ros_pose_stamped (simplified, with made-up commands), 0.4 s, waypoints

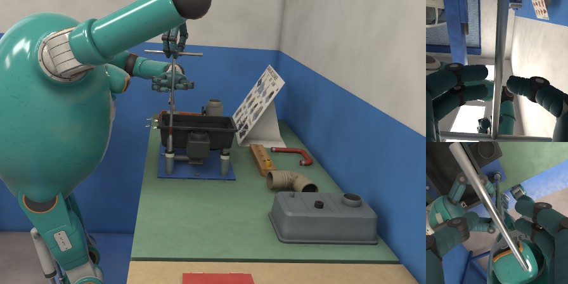R 318 -103 394, 0 0 -100, -63 -78 0, 40, tips 0 -29 145, 12 28 147, -12 28 147. L 311 -102 288, -28 -96 1, 96 -28 0, 18, tips 0 18 129, 12 -17 130, -12 -17 131. Base. Camera -34 -1387 572, 34 89 -32, 94 -33 7
right_pose: {position: {x: 0.3185, y: -0.1026, z: 0.3938}, orientation: {x: -0.943, y: 0.333, z: 0.001, w: 0.001}}
right_gripper: {position: 0.0396}
right_thumb: {thumb_x: 0.0000, thumb_y: -0.0290, thumb_z: 0.1452}
right_index: {index_x: 0.0115, index_y: 0.0277, index_z: 0.1466}
right_middle: {middle_x: -0.0115, middle_y: 0.0277, middle_z: 0.1466}
left_pose: {position: {x: 0.3111, y: -0.1021, z: 0.2884}, orientation: {x: 0.565, y: 0.419, z: -0.569, w: 0.426}}
left_gripper: {position: 0.0179}
left_thumb: {thumb_x: 0.0000, thumb_y: 0.0182, thumb_z: 0.1292}
left_index: {index_x: 0.0115, index_y: -0.0168, index_z: 0.1304}
left_middle: {middle_x: -0.0115, middle_y: -0.0167, middle_z: 0.1307}
base: {forward: 0.0000, left: 0.0000, turn_left: 0.000}

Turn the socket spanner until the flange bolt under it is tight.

right_pose: {position: {x: 0.3156, y: -0.1047, z: 0.3939}, orientation: {x: -0.792, y: 0.611, z: 0.000, w: 0.001}}
right_gripper: {position: 0.0401}
right_thumb: {thumb_x: 0.0000, thumb_y: -0.0293, thumb_z: 0.1453}
right_index: {index_x: 0.0115, index_y: 0.0280, index_z: 0.1467}
right_middle: {middle_x: -0.0115, middle_y: 0.0280, middle_z: 0.1467}
left_gripper: {position: 0.0173}
left_thumb: {thumb_x: 0.0000, thumb_y: 0.0173, thumb_z: 0.1293}
left_index: {index_x: 0.0115, index_y: -0.0169, index_z: 0.1303}
left_middle: {middle_x: -0.0115, middle_y: -0.0168, middle_z: 0.1306}
base: {forward: 0.0001, left: -0.0001, turn_left: 0.000}
